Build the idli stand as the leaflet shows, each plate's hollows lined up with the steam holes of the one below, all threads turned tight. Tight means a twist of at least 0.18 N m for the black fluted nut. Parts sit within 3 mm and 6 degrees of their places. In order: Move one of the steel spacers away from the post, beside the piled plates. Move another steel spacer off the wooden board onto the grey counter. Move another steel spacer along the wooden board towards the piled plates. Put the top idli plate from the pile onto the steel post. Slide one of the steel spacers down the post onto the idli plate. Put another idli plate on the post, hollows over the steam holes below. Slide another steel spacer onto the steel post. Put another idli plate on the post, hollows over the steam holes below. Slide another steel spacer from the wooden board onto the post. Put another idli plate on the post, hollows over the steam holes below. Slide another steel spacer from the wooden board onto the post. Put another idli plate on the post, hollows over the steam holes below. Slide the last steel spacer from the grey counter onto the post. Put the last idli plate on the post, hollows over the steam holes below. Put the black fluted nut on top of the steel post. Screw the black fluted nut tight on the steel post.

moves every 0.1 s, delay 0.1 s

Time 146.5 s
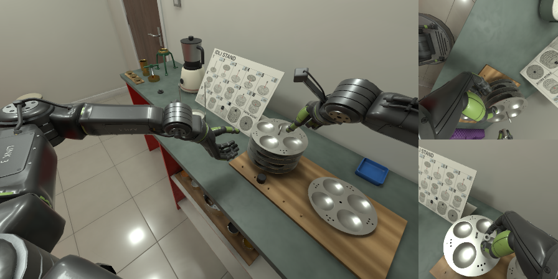C544 R568585355469592525563500578005t515533624i516560625m507545562r490542556l478542551e618544263 L524596350589518542516402508035t515478624i521428626m504428625r488428622l473425609e414556316

R505498505501501500500
R502499500
hold
hold
R495499503
R490499506
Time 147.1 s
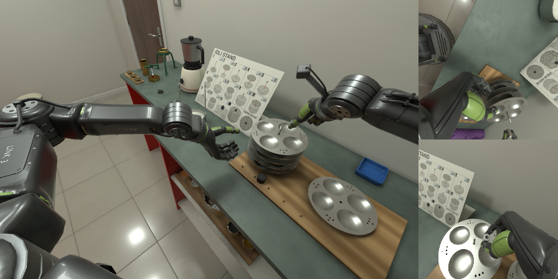C544 R570585357469591526564499577005t515533624i516560625m507545562r490542556l478542551e618545264 L524596350589518542516402508035t515478624i521428626m504428625r488428622l473425609e414556316

R486500508
R486502509
R491505505
R497507501
R501507499
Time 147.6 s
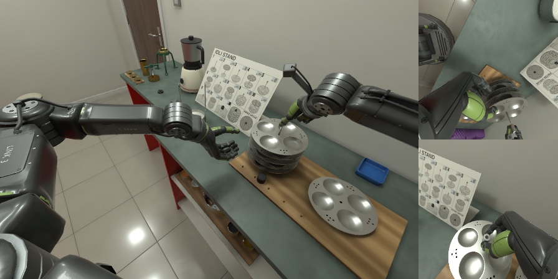C544 R564586361469592526564499577005t515533624i516560625m507545562r490542556l478542551e613545269 L524596350589518542516402508035t515478624i521428626m504428625r488428622l473425609e414556316

R501506498
R501504498
hold
hold
hold
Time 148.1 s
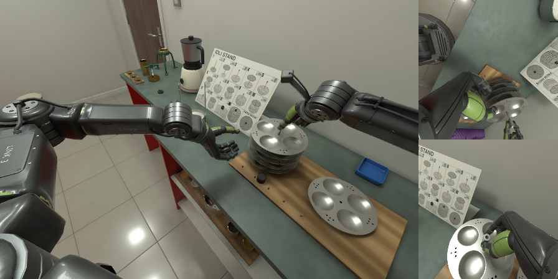C544 R564589361469591526564499577005t515533624i516560625m507545562r490542556l478542551e613547270 L524596350589518542516402508035t515478624i521428626m504428625r488428622l473425609e414556316

R500507498
R500515498e499506502 L502499498
R500517499e500506500 L507501493
R500512499t500508498i501491498r500501500 L513504486e510503506
R501507498t500503499i500497499r500501500 L520507477499500501500e518504510
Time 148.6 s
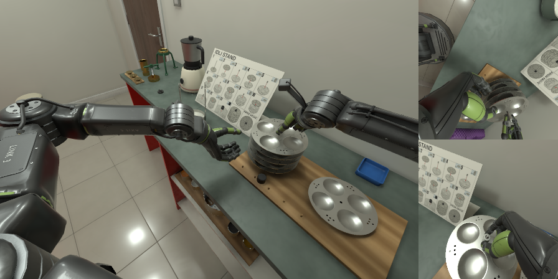C544 R565596361469592526564500577005t515533624i515561625m507545562r490542556l478542551e613549270 L527597347589518542516402508035t515478624i521428626m504428625r488428622l473425609e416557318

R501498498t500499500i500501500r500499500 L526507472e528503513
R507499492t501497500i500503500r500499500 L531513467498499501500
R514492488t501495500i500505500 L535512464498499501500
R520485483500501500500t500493500i500507500m500499505r500499502l500498503 L537512462498500502500
R524483481501502499500i500505500m500499504r500499506l500499503 L537513462e550513510
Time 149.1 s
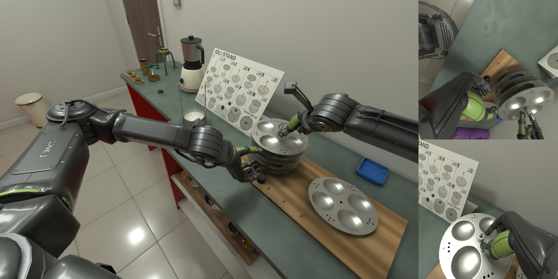C544 R570594357470592526564499577013t515528624i515566626m507545564r490542557l478541552e618548265 L544603330588521542518402511035t515478624i521428626m504428625r488428622l473425609e435562325

R533492478502505497500m500498508l500499504 L536513462499499501500e551513507
R540506476503508496500m500499507 L535513462498499501500e551514503
R544514475504510495500m500500503r500500502l501498504 L535513463498500501500e552515498
R544516476504510495500t500505501i500494500m500501504r500499504l501499504 L535513463498500501500e552514494
R543517476503511495500t500504501l501499503 L535513463498500501500
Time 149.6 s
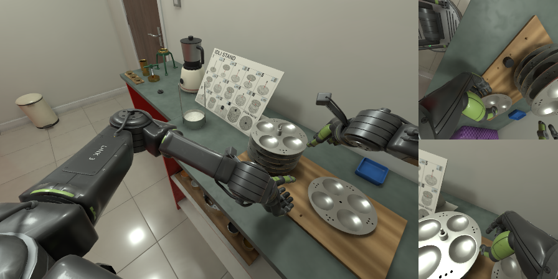C544 R589595347479591535573491568017t515525624i515569626m507543571r490541563l478539557e626549253 L561610313588524542520403513035t515478624i521428626m504428625r488428622l473425609e457568327

R543517476503511495500t500505500i500494500r500500502 L534512466498500501500
R542518476504510495500i500497499 L531513474
R542518477504510495500t501507498i501493498m500500498r500500499l500500499e510510472 L528513484499500501500
R541518477504511495500t500502499i500497499m499500500r499500500l500501500e508507474 L521511495
R539518479504510495500t500505499i500495499m500500499r500500499l500500499e506508477 L513508502
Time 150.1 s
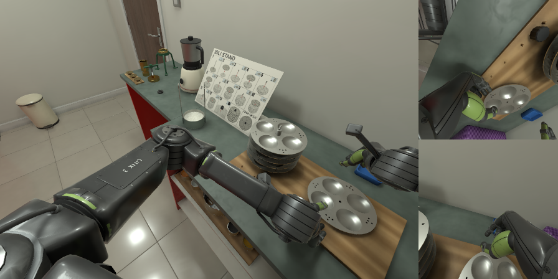C544 R616607334497589545585479549003t516533624i516559624m506544574r490540565l479539559e634556235 L580618300587527542522404516035t515478624i521428626m504428625r488428622l473425609e482576320

R530523484503507496500t500507498i501493498m500500497r500500497l500500497 L505504504
R519527489501505497500t500508498i501492498l501500497 L500501502
R508523494t499495502i499506502m500500502r500500502l500500502
R501517498t499494502m500500502r500500502l500500502
R499509500i499507502m500500502r500500502
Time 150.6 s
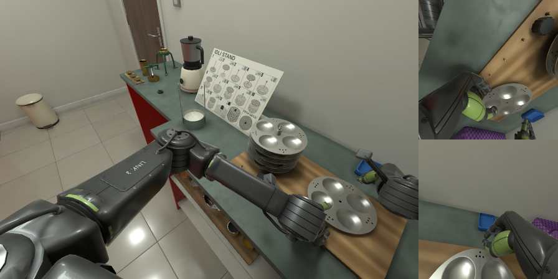C544 R626618329504588547587474541000t515536624i516557624m506544573r490540565l479539558e635560230 L582619301587527542522404516035t515478624i521428626m504428625r488428622l473425609e483576320

Rm500500501r500500501l500500501
hold
R498498499
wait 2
R498498500
L497498500
R498498500
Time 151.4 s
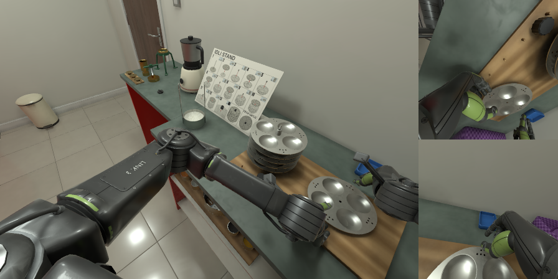C544 R626620330504588547587474541004t515533624i516561625m507544574r490540566l478539560e635562231 L582619301587527542522404516035t515478624i521428626m504428625r488428622l473425609e483576320

hold
hold
hold
R500505499 L501501500500499500500
R500512500 L502502500
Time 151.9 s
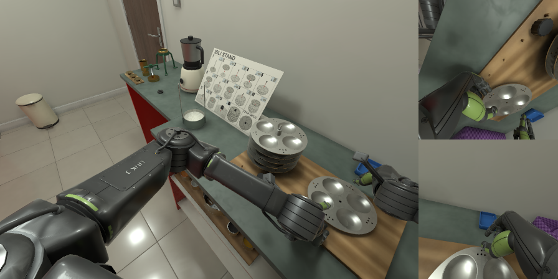C544 R626620330504588547587474541004t515533624i516561625m507544574r490540566l478539560e635562231 L582619301587527542522404516035t515478624i521428626m504428625r488428622l473425609e483577320

R500513500 L501501499500499500500
R500509500 L500499499
R499508499e499501503
R498506499
Rt500498501
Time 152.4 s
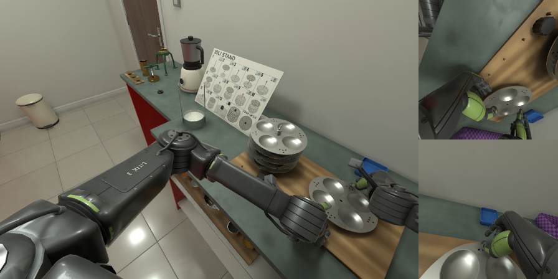C544 R626626330504588547587474541003t515534624i516561625m507544574r490540566l478539560e634564232 L582620301586527543522404517035t515478624i521428626m504428625r488428622l473425609e484577319

hold
R499500500
Rt499496501
hold
Rt499496501
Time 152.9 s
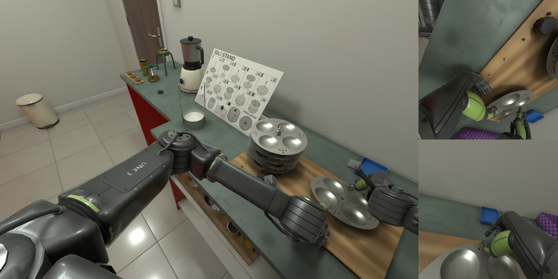C544 R626627330504588547587474542004t516534624i516561625m507544574r490540566l478539560e634564232 L582620301586527543522404517035t515478624i521428626m504428625r488428622l473425609e484577319

hold
L500499500
Rt499497500 L504499502
L509499505
L513498506
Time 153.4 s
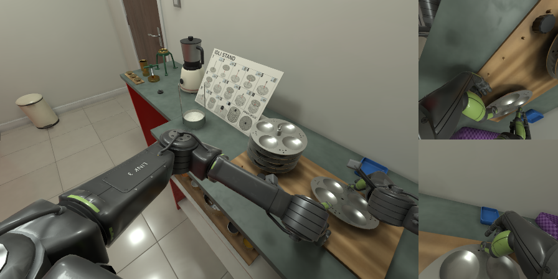C544 R626627330504588547587474542006t515532625i516561625m507544574r490540566l478539560e634564232 L584620302586527543522404517035t515478624i521428626m504428625r488428622l473425609e485577319

R499499499 L514498507t500494500i500506500m500505500r500505500l500505500
Rt499499500 L512499506499501500500e507503496
L509499505i500507500m500505500r500505500l500505500
Rt499500500 L504499503t500496500i500507500m500505500r500505500l500505500
L501498500t500496500i500507500m500505500r500505500l500505500
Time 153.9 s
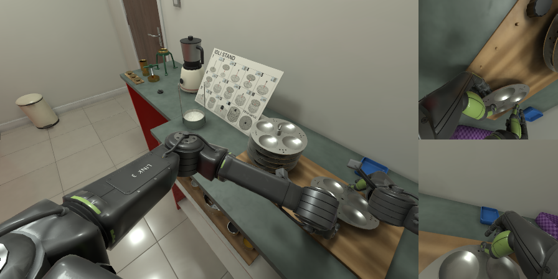C544 R626627330504588547587474541006t515531624i516561625m507544574r490540566l478539560e634564232 L590620305587527542522404517023t515473624i521435626m504433625r488433622l473431609e488577317

Lt500496500i500507500m500505500r500505500l500505500
R499497500 Lt500496500i500507499m500505500r500505500l500505500
R500490501t499500500 Lt500496500i500507499m500505500r500505500l500505500
R500481500t500501500 Lt500496500i500501499m500506500r500505500l500505500
R496471495500496502500t501501500 Lt500496500m500506500r500505500l500505500
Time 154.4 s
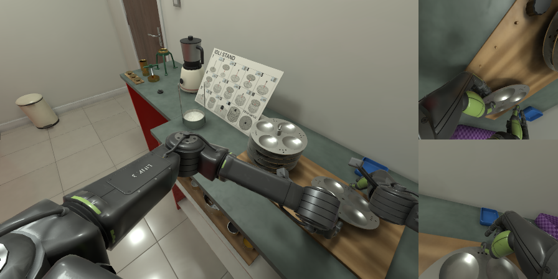C544 R627625330504588547587474541006t514531624i516561625m507544574r490540566l478539560e634564232 L591620305587527542522404517008t515466624i521445626m504442626r488442622l472439609e488577317

R492465489500492505500 Lt500495500m500506500r500505500l500505500
R488460482500489507500e507479466 Lt500495500m500501499r500505500l500505500
R484458477500486508500 Lt500495500i500499500l500504500
R482459475499484509500 Lt500495500
R482460475499484509500 L498497500t501490496i499504499m500505499r500503499l500502500
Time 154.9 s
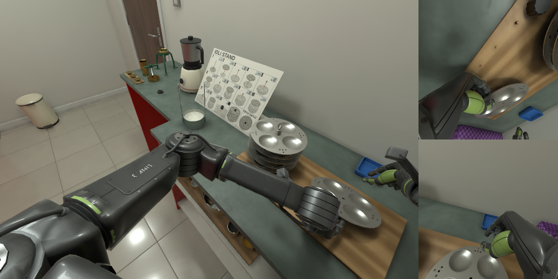C544 R620603320483588545579485560005t515532624i516561625m507544574r490540566l478539560e637554213 L591620305587527542522404517001t515460625i521443625m504445625r488447623l472447609e488577317

R482459476499484509500 L498491501t502480491i499510497m501508498r500504498
R482461477499484509500 L497483502501499499500t503474486i499514494m501510496r501506497
R484465480499486508500 L493474505503498498500
R486470483499489507500 L489467508504498497500i499515493m500509495r500502499l501501500
R490477487499491505500 L487460512505498496500i499515494
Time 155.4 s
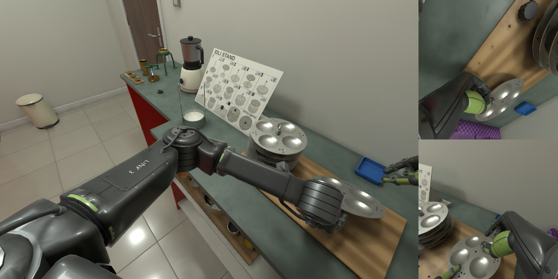C544 R611584309459584536562497578005t515532624i516561625m507544574r490540566l478539560e636552198 L588610308586524544520403514000t517457623i521444625m504448625r488451621l472448609e486572320

R492485491500494504500 L485457513506497496500t501475488r500501500
R496492495500497502500 L484455515506497495500m501509496
L484454515506497495500e486476509
L481457518507496495500e483476509
L477461521508496494500
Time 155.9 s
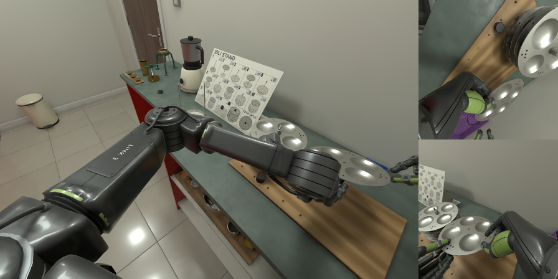C544 R609580306454583533557499582005t515532624i516561625m507544574r490540566l478539560e635552196 L580586317585512551511401504000t516457624i521444625m504448625r488451621l473449609e478560325

L472469526508496494500
L468476530507496495500
L465486533507496495500
L464492535507497495500
L464496535507497495500e454503502
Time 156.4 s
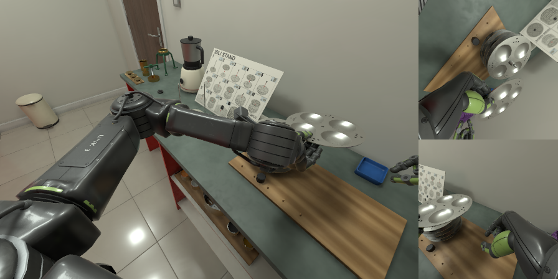C544 R609580306454583533557499582005t515532624i516561625m507544574r490540566l478539560e635552196 L563575334582497557502400491000t516457624i521444625m504448625r488451621l473449609e458558328

L466495534506497495500
L470496529506497495500
L474497525505497496500
L480497518504498497500t500476488m501510495
L486497512
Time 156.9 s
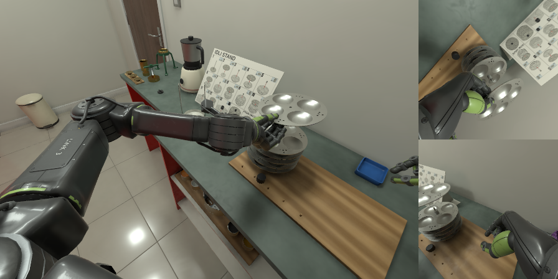C544 R609580306454583533557499582005t515532624i516561625m507544574r490540566l478539560e636552195 L549574348578486560496402483000t516457624i521444625m504448625r488451621l473449609e441560327

L493498506502499499500
hold
L499499499
hold
L498499499500500500500
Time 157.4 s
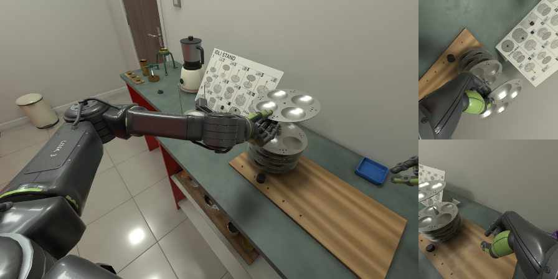C544 R609580306454583533557499582005t515532624i516561625m507544574r490540566l478539560e636552195 L547573350578484561495402480000t516457624i521444625m505448625r488451621l473449609e437561326

L498498500499502502500
L499497500499503505500
L500496500498504508500
L501497500497505510500e503479502
L501496501498506510500
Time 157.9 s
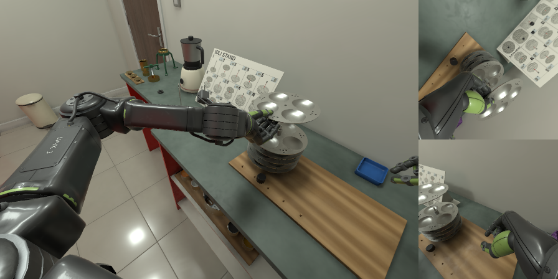C544 R609580306455583533557499582005t515532624i516561625m507544574r490540566l478539560e636552196 L547573351582493557504401483000t516457624i521444625m505448625r488451621l473449609e437558327

L500496501498506510500
L500497501498504508500
L499497501499503506500
L499498500t499476488i499516493m500511494r500500501
hold
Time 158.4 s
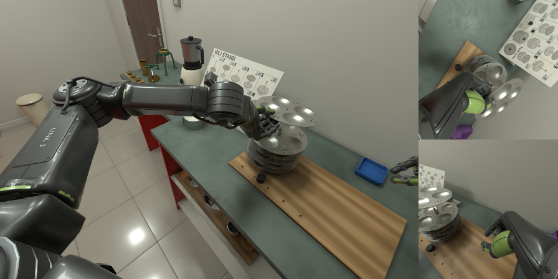C544 R609580306454583533557499582005t515532624i516561625m507544574r490540566l478539560e636552195 L548573351586508550518403486000t516457624i520445625m504448625r488451622l473449609e439549327

hold
Lr500504498
L499500499
L499506499
L498513499502499499500m502509495r501500500
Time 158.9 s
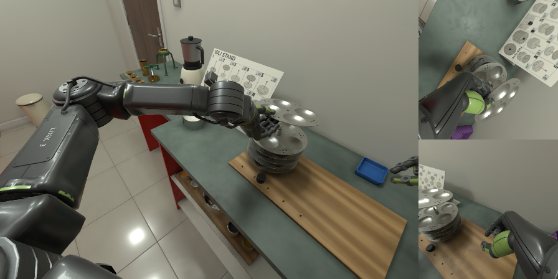C544 R609580306454583533557499582005t515532624i516561626m507544574r490540566l478539560e636552196 L548573351586508550517403486000t515457624i519445625m503449625r487453621l473449609e439549327

L498520499503498499500
L498524499503498499500
L499523499503498499500m500510494r500502499
L499519499
L499515499
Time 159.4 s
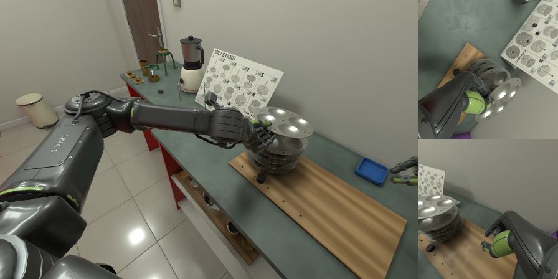C544 R609580306454583533557499582005t515532624i516561625m507544574r490540566l478539560e636552195 L548586351585505553517403482000t516458624i519445625m506448625r488453621l473449609e440558327

L498511500
L497507500t499476488m498511494r500500499e499500500
L497503501e499498500
L498500499
L498499497i501516493m503507496
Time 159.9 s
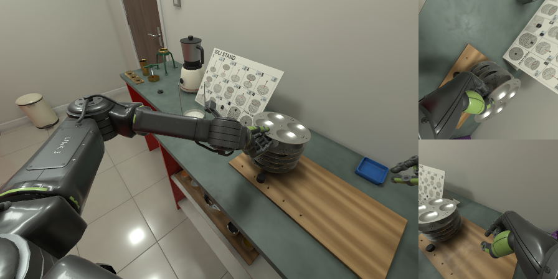C544 R609580306454583533557499582005t515532624i516561626m507544574r490540566l478539560e636552195 L548589351585505553517403482000t515458624i519445625m502450624r488452620l473449609e439559327

L500499497
L501499498
L500499500m502509495
L499500501
L498501501t499476489m501510495r500500501
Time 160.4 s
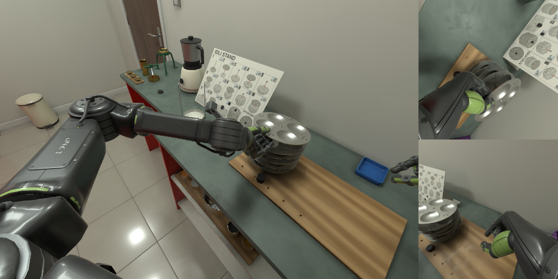C544 R609580306455583533557499582005t515532624i516561625m507544574r490540566l478539560e636552196 L548590351585505553517403482000t515458624i519445624m505449624r488452620l473449609e440560327

L497501500
L497503499
L498506498t499475488m499510494r501503499
hold
hold
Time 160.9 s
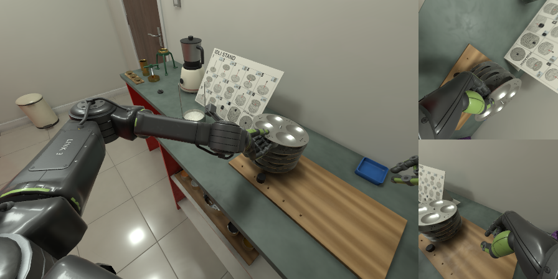C544 R609580306454583533557499582005t515532624i516561625m507544574r490540566l478539560e636552196 L548592351585505553517403482000t515458624i519446624m503449624r488452621l473449609e440561327

L499499499m502507496r500501499
hold
Ri500501500
Rt500496501i500507501m499500503
Rt500483502i500513502m499503520
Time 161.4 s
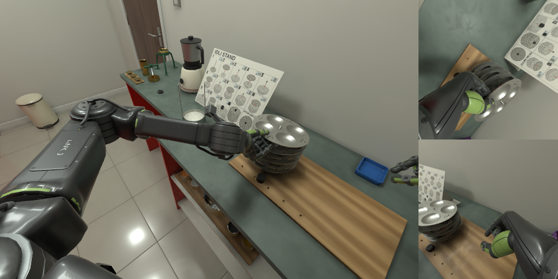C544 R609580306454583533557499582007t515531625i516563626m506544575r490540566l478539560e636552196 L548592351585505553517403482000t515458624i519446624m503449624r488452621l473449609e440561327

Rt500469501i504534501m498524542
Rt500465499i507535499m498549545
Ri505524497m501550527
Rt500485497i505512497m502532507
Rt500493498m502518499
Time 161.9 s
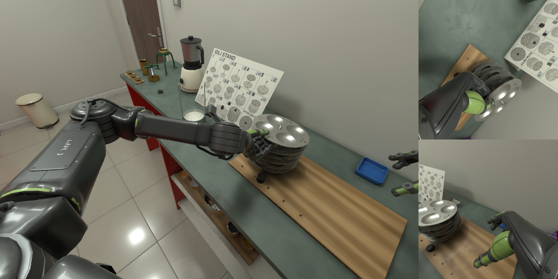C544 R609580306454583533557499582089t515493625i521601626m505592626r490540566l478539560e636552196 L548592351585505553517403482000t515458624i519446624m503449624r488452621l473449609e440561327

Rm501511500
hold
R497499499t500505501i500493501m500492500
R494499500499502500500t500511501i500486501m500488500 L499497500499500501500
R490499500498505499500t500515501i500487501m500489500 L499496499498500502500t499481492i501512495m501506497
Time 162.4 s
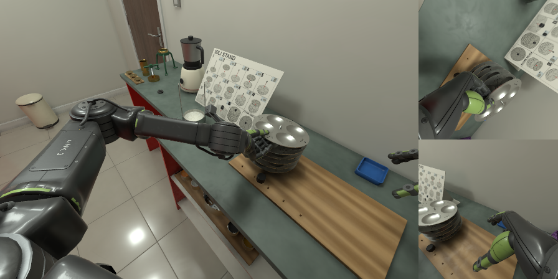C544 R608580306455583533558500581088t515494624i524597626m506597625r490540566l478539560e636552196 L548592351585506553518403482000t515458624i519446624m503449624r488452621l473449609e440561327

R484499501497509498500t500512500i500489500m500488500 Lt499494498i501504499m500502499r500501500
R480500501496511497500t500511500i500490500m500488500 Lt500501500i500499500m500499500r500499500l500499500
R476500501495513496500t500512500i500490500m500488500 Lt500503500i499497500m500497500r500496500l500496500
R474500502495515496500t500503500i500501500m500499500 Lt500504500i499495500m500495500r500494500l500495500
R473500503495515496500t500507500i500499500m500498500r500500499l501500499e501484543 Lt500509499i500490500m500489500r500485501l500486500
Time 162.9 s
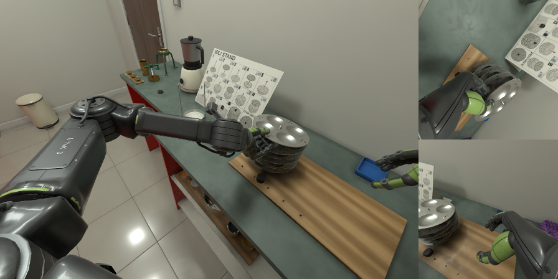C544 R600581307465587535572501569055t515512625i524582626m506582626r490540566l478539560e637550204 L548591351584507553519403483001t515461624i518443625m503447624r488450621l473447609e440560327

R472500502495516496500t500503500i500496500m500496500r500501500l501500500 L498499499t500508500i502492501m500491501r500489500l500489500
R472500502495516496500i500496500 L494499496t500505500r500492500l500492500
R474500502495515497500t500502500i500496500r500500501 L490499492m501497501
R477500501495513497500t500504499i500498499m500498499r500500499 L488499490
R481500501496511497500t500499500i500499500m500499500r500499500 L488498489i501500500
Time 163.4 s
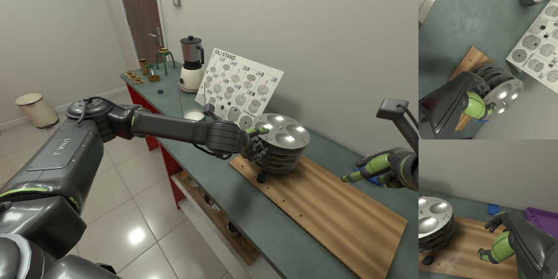C544 R587582308482592534589501546048t515515625i524579626m506578626r490540566l479539560e635541230 L546591349585507553519403484019t515469624i520434626m504437625r488437621l473434609e439560326

R486499501497508498500t500499500i500499500 L489498490
R490499500498505498500t500499500 L490498490t500507500i500493500m500494500r500493500l500493500
R495499499499503499500 L490494491t500509500i500492500m500492500r500491500l500491500
R498500499r500501500 L489488492499499500500i500495500
L488479496497496499500
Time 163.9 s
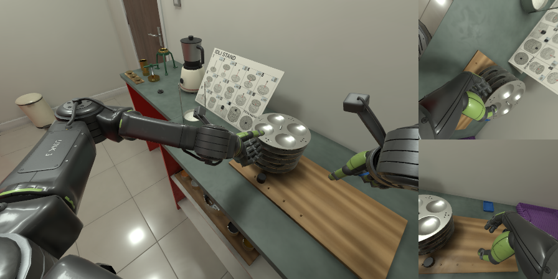C544 R582582308489594532594499535047t515516624i524577626m506577626r490540566l479539560e629537244 L540590344584507553519403484033t515476624i521428626m504430625r488429621l473427610e434560325

L486471500495493499500i500501500e493481499
Re500499500 L484463504493490498500e493476498
L482459507492488497500e493474497
L481459508492488497500
L482458507492488497500
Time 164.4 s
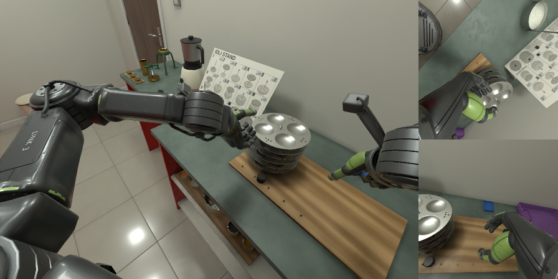C544 R582582308488594532594499535046t515516624i524577626m506577626r490540566l479539560e629536245 L531572346575512565517401498035t515478624i521428626m504428625r488428621l473425609e430549324

L485463507492489498500
L488470506493491498500
L491478504496494498500
L493484503498496499500
L496491501
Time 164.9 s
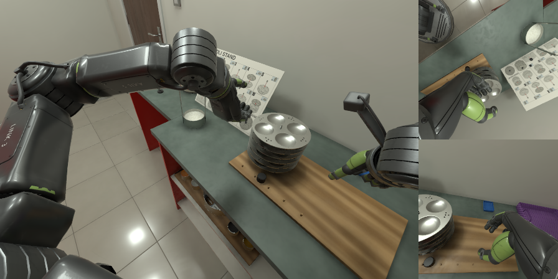C544 R582581308488594532594499535046t515516624i524577626m506577626r490540566l479539560e629537245 L524556350564517575512402512035t515478624i521428626m504428625r488428621l473425609e428541322

L499496499500499500500
hold
hold
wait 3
R500500498 L500500499
hold
